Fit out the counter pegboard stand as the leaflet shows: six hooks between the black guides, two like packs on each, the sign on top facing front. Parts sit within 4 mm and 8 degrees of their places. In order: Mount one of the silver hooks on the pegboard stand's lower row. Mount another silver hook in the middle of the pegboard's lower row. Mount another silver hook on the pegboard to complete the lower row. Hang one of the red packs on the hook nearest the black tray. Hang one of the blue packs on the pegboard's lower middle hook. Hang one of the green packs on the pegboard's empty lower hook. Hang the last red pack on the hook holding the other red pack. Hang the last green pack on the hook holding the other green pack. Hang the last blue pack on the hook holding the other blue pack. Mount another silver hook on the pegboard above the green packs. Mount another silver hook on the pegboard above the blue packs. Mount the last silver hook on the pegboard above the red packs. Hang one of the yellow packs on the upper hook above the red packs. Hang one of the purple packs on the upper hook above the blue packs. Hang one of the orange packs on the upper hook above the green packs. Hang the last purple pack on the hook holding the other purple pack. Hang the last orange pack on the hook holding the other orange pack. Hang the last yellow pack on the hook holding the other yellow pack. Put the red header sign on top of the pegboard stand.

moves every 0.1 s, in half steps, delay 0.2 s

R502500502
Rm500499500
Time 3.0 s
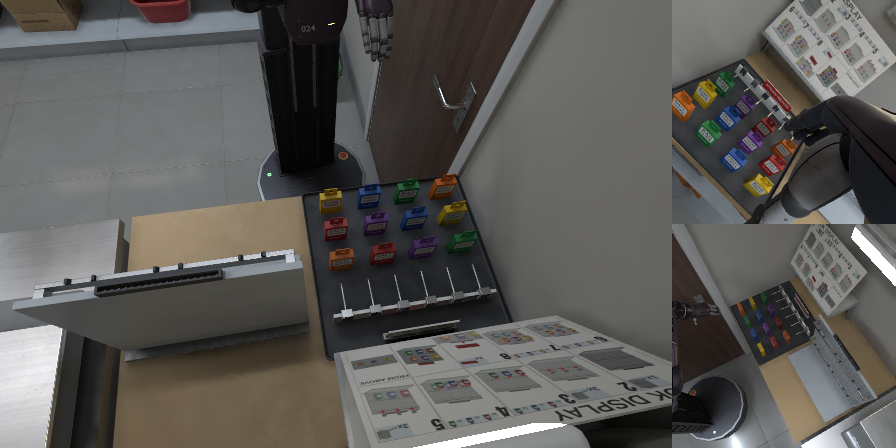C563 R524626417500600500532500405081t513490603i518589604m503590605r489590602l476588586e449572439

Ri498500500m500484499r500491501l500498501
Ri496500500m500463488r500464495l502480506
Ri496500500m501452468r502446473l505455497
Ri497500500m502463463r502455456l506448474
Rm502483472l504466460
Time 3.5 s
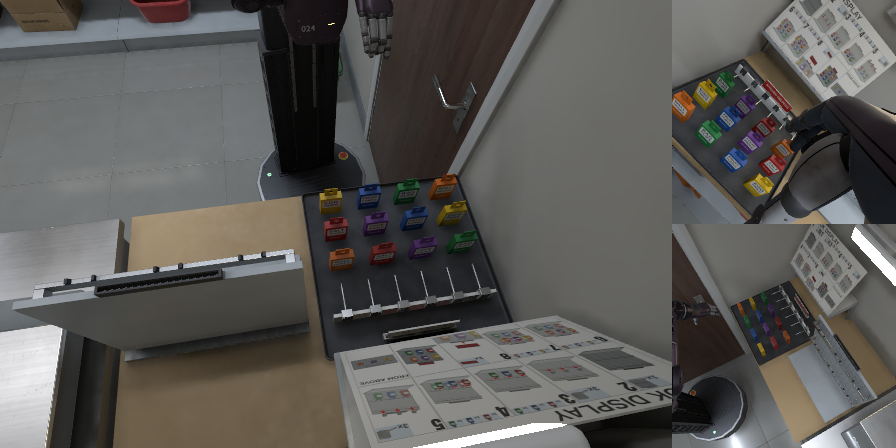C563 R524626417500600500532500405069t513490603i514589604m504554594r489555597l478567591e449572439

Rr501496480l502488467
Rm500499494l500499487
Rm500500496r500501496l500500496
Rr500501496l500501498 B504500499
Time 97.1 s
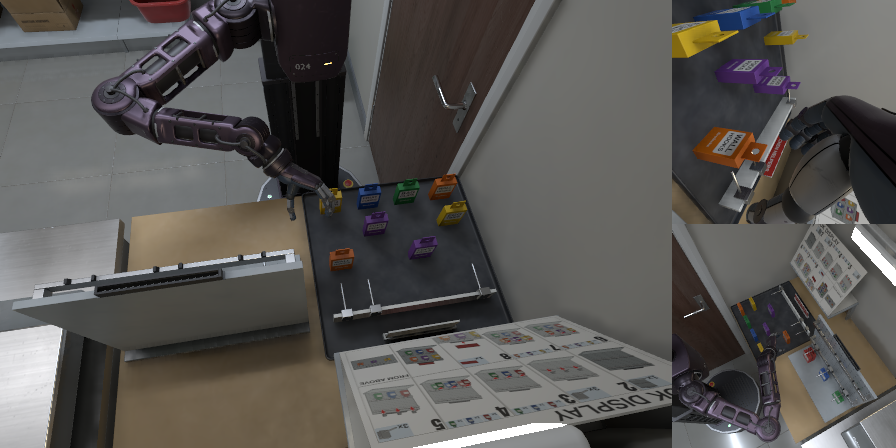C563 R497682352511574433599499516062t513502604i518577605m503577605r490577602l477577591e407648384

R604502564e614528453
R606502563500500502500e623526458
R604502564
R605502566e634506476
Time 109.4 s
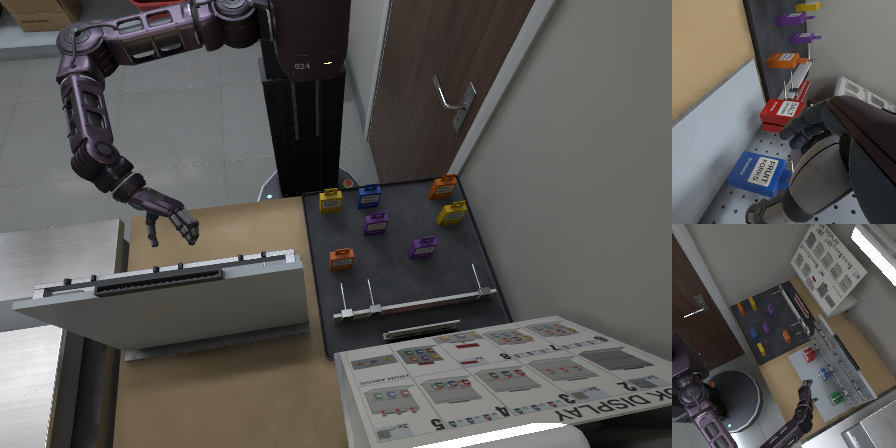C563 R429682335510574433599501515063t513501605i518577605m503577606r490577603l477579590e379640420

R611500553
R613502552
R611502553
R613502552
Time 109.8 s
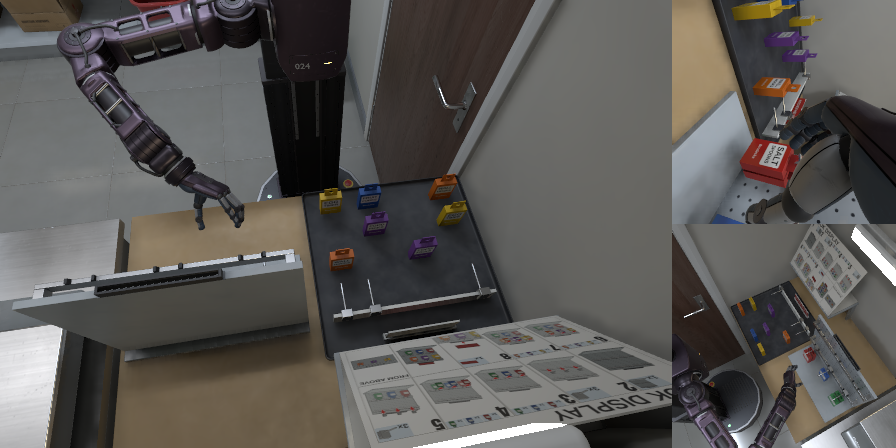C563 R448682344510574433599501515063t513501605i518577605m503577606r490577603l477579590e379640419

R613500552
R610500551
R610502551
R610502551e563526418
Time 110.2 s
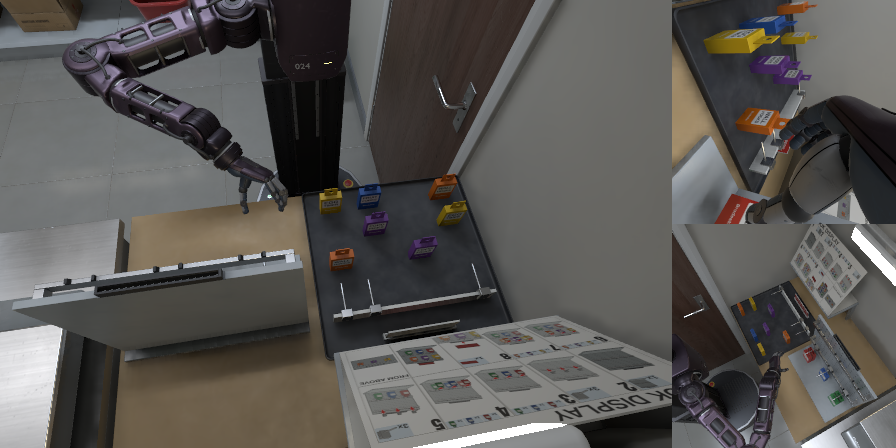C563 R472683355510574433599501516063t513501605i518577605m503577606r490577603l477579590e385643406

R613502552e578528412
R613502552
R613502552502498500500
R611500553e624528423
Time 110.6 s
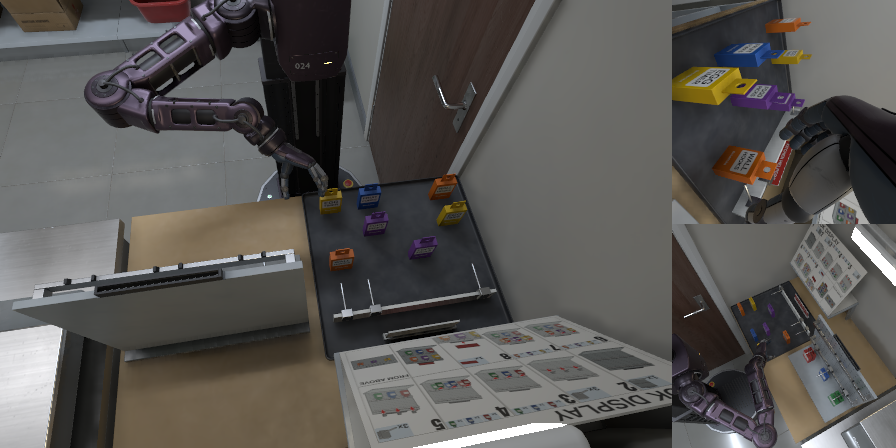C563 R494683365510574433599500515063t513501605i518577605m503577606r490577603l477579590e401649389

R611502555e636522432
R609504553e640522445
R602514550e634516460
R587528542e613502473
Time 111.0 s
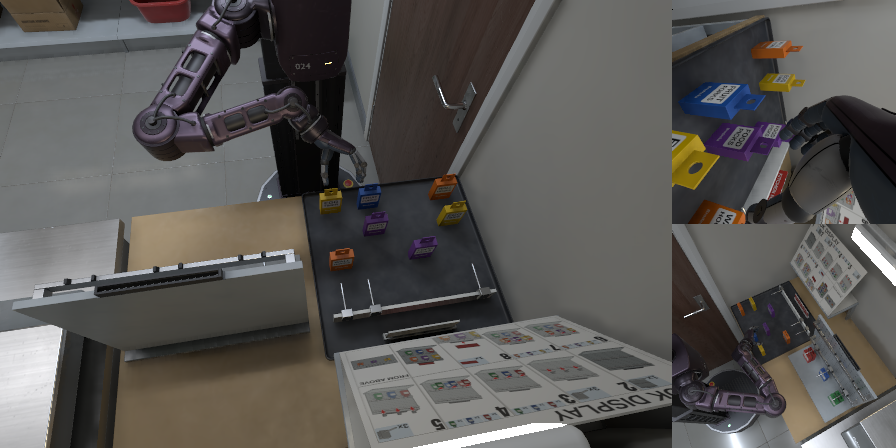C563 R516684375511574434599500516063t513501605i518577605m503577606r490577603l477579590e427654375

R557538528e573506489
R526540514e530516500
R507528507
hold
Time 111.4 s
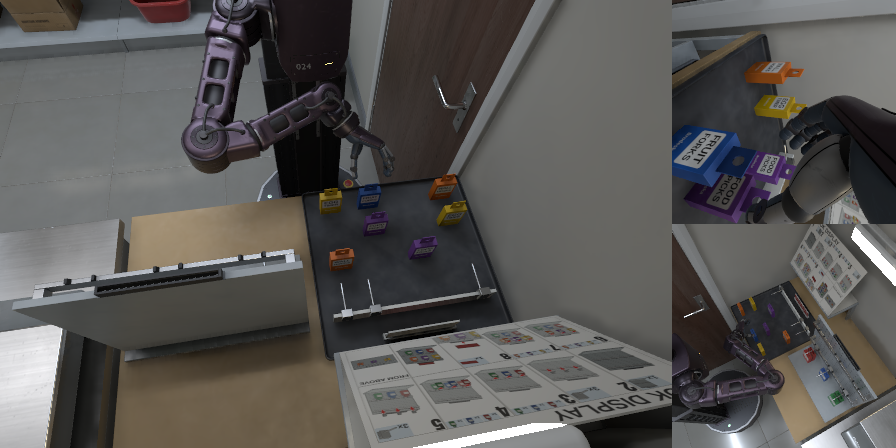C563 R528689380510574434599500516063t513501605i518577605m503577606r490577603l477579590e442655371

hold
hold
R502518498
R503536495
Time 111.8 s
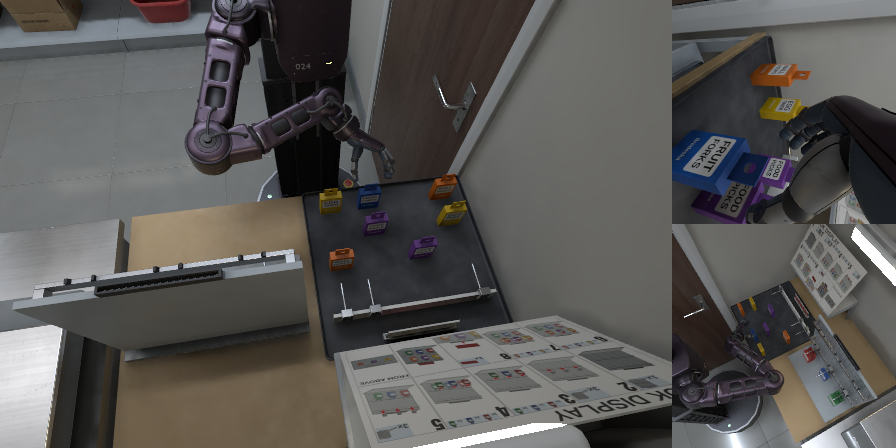C563 R528692381511574434599500516063t513501605i518577605m503577606r490577603l477579590e443657372

R503548495
R503550495
R503548495
R501540496
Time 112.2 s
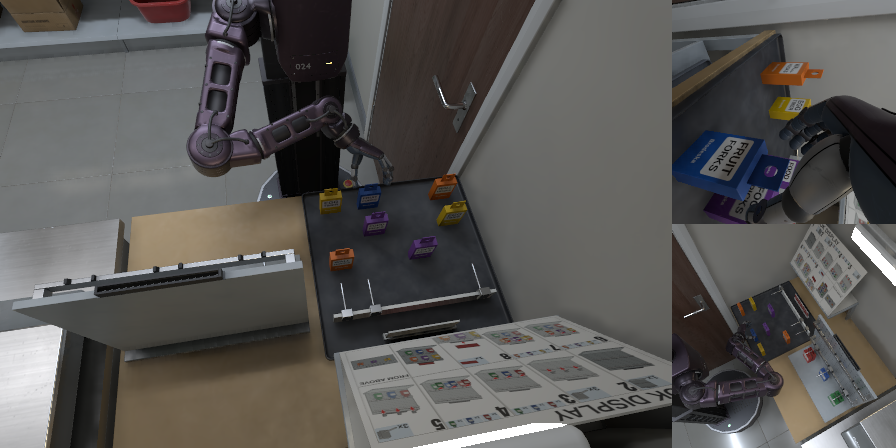C563 R528700380511574434599500516063t513501605i518577605m503577606r490577603l477579590e442663374

R502524500
hold
hold
Rt500505500i500495500m500495500r500495500l500496501
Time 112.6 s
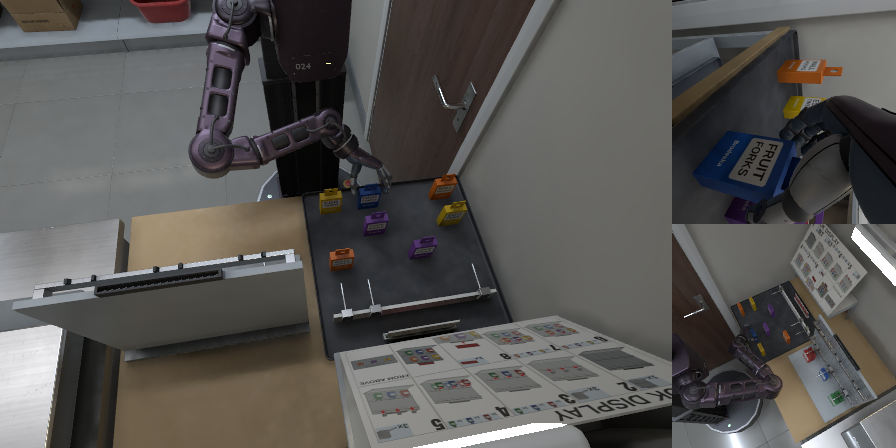C563 R528706379511574434599500516063t513501605i518577605m503577606r490577603l477579590e441667375

Rt500510500i500490500r500490500l500495501
Ri500495500m500495500l500495501
Rt500504500i500496500m500495500r500496499l500494500
Ri500499500m500499500r500497499l500494500
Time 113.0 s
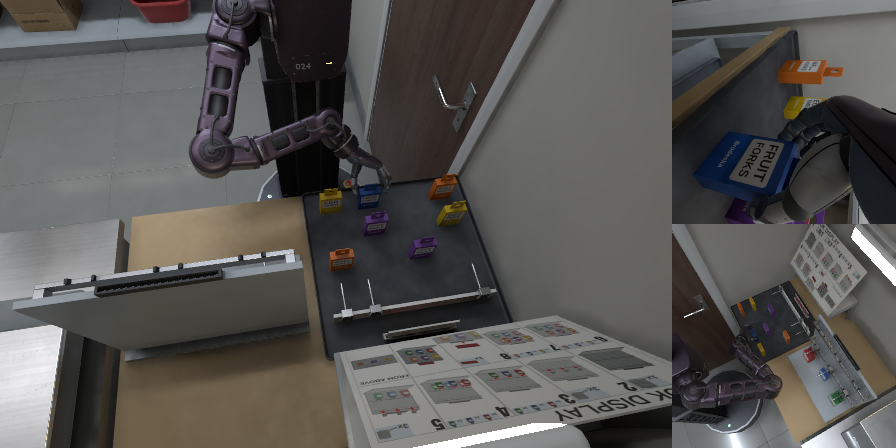C563 R528706379511574434599500516052t513507605i518571606m503572606r490571603l477574591e441667375

Rt500510499i500494499m500497499l500496500
Rt501519498i499490499m500496499
Rt501521497i499489499m500495499
Rt501522497i499487499m500492499r500498500l500498500
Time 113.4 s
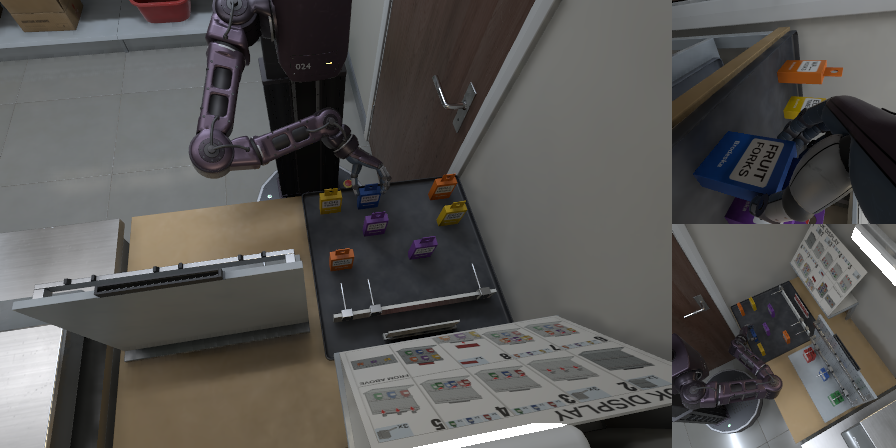C563 R528706379511574434599500516050t513509605i518571605m503571605r490566602l477568592e441667375

Ri500486499l500497500
Rr500498500
hold
hold
R500480502
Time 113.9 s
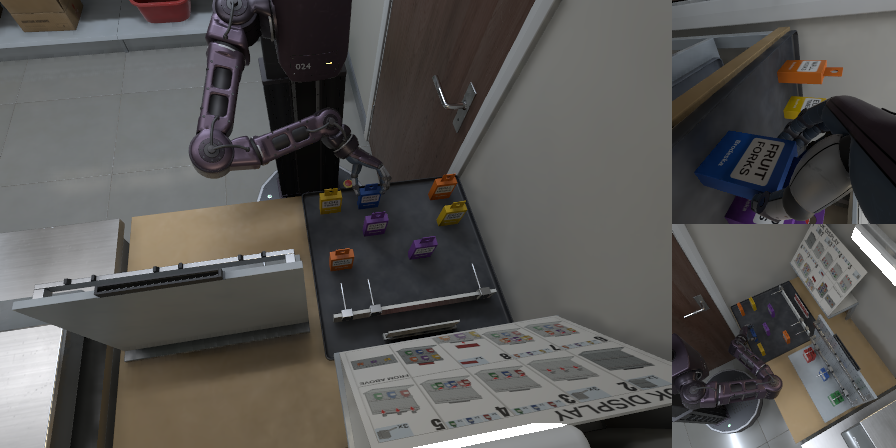C563 R528706379511574434599500516048t513510605i518570605m503571605r490565602l477566592e441667375

R502456500e506466487
R502426500e509444480
R502404502e511430478
R496392499e501416480
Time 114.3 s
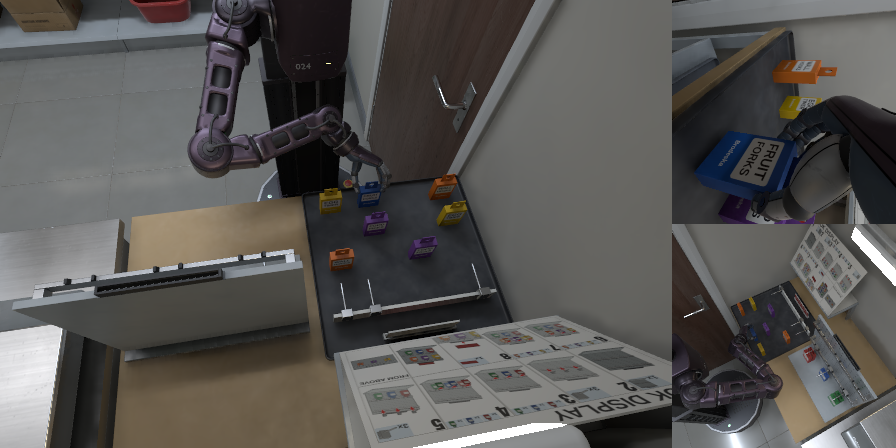C563 R528702379511574434599500516048t513510605i518570605m503571605r490564602l477565592e441664374

R487396492e488392484
R461420471e447402498
R438450452e409444515
R418476437e379482532
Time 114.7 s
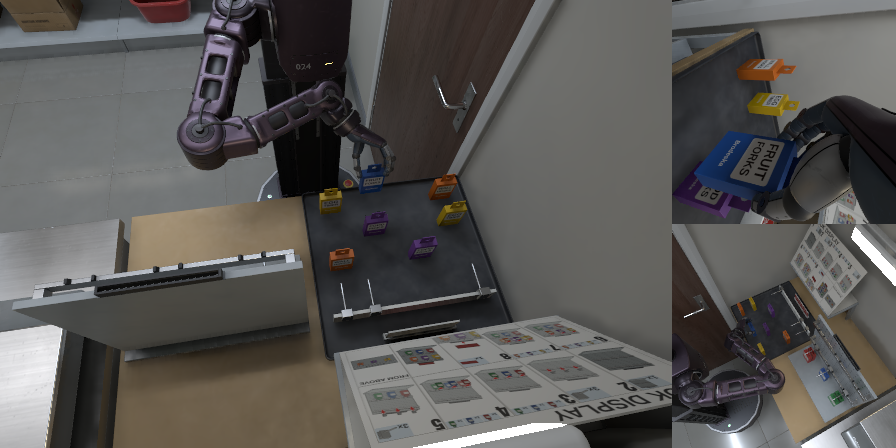C563 R527680377511574434599500517048t513510605i518570605m503571605r490564602l477565592e438642370

R409492432
R407500429
R409500430
R407502433498502500500
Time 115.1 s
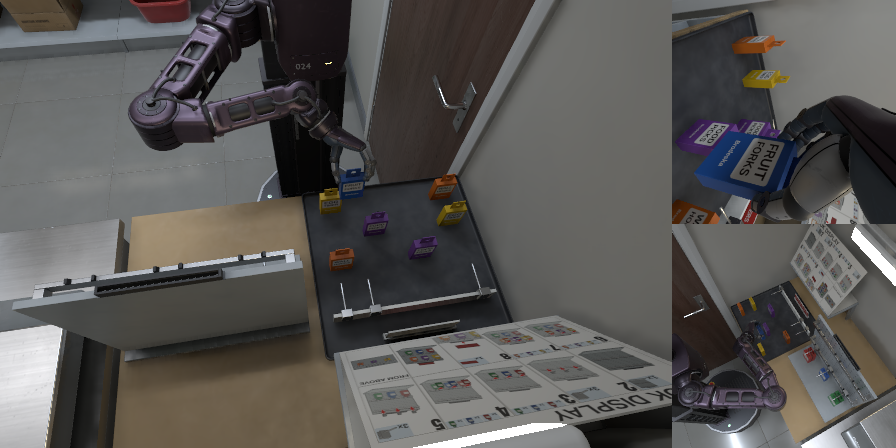C563 R512676367511574434599500516048t513510605i518570605m503571605r490564602l477565592e421640375

R406506437
R400512440
R399518444
R400522450
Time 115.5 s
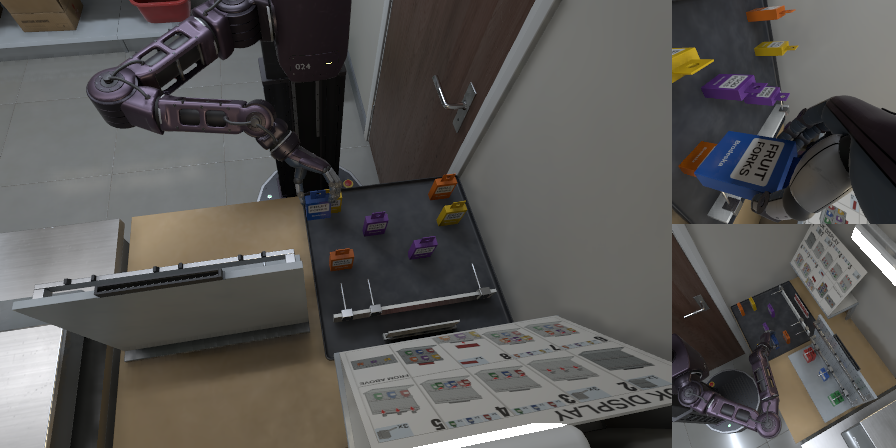C563 R491677352511574433599500516048t513510605i518570605m503571605r490564602l477565592e398638391

R398526454
R396528454
R395528457
R397528456
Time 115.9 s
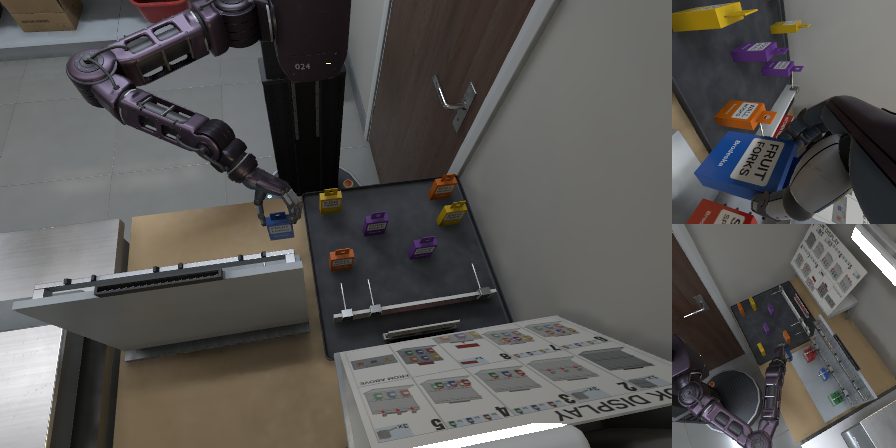C563 R470681342511574433599500516048t513510605i518570605m503571605r490564602l477565592e388638402

R399528456
R403528458
R411524458
R436516463e501502496
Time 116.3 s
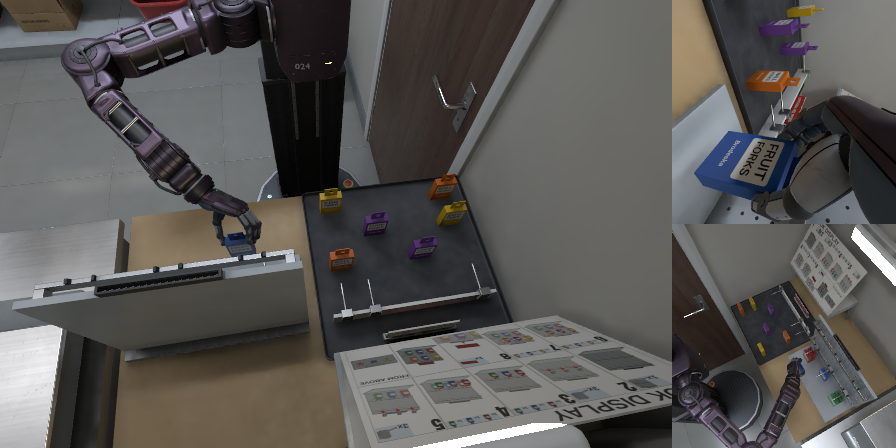C563 R449687333511574434599500516048t513510605i518570605m503571605r490564602l477565592e384641409

R461510467
R485504480
hold
hold
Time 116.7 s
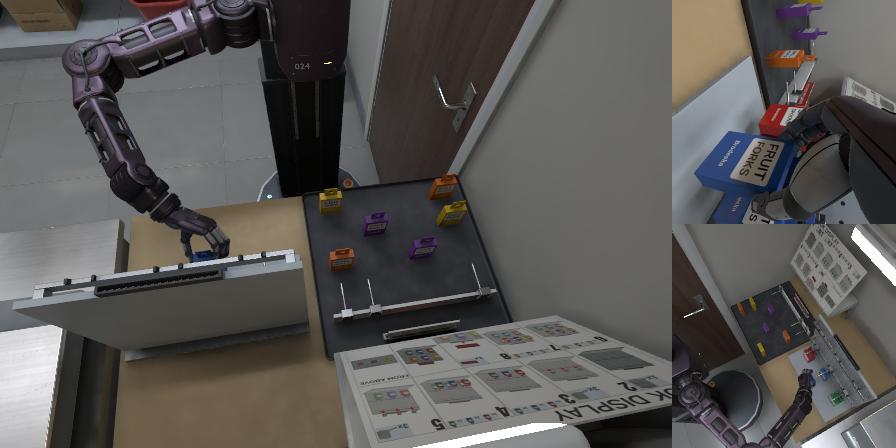C563 R438690326511574433599500516048t513510605i518570605m503571605r490564602l477565592e384641408

hold
hold
R503496490
R505496477
